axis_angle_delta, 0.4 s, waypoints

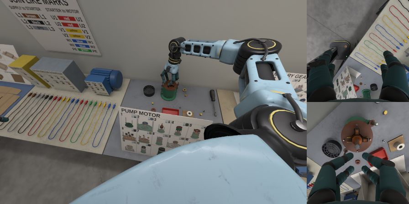R 507 -328 181, -9 15 -98, -91 -41 2, 18, tips 19 -17 131, 19 17 131, -19 17 131, -19 -17 131. L 399 383 354, 0 0 -100, 100 0 0, 112, tips 19 66 131, 19 -66 131, -19 -66 131, -19 66 131. Base. Head -26 57. Camera 116 -30 685, 48 -24 -84, -43 -90 0

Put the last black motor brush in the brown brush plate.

right position: 0.0 0.0 1.7; rotation: 0.10 0.99 0.03 0.2; gripper: 1.8; thumb: 0.0 -0.1 0.0; index: 0.0 0.1 0.0; middle: 0.0 0.0 0.0; ring: 0.0 0.0 0.0
base: 0.0 0.0 0.0
head: 0.1 0.0
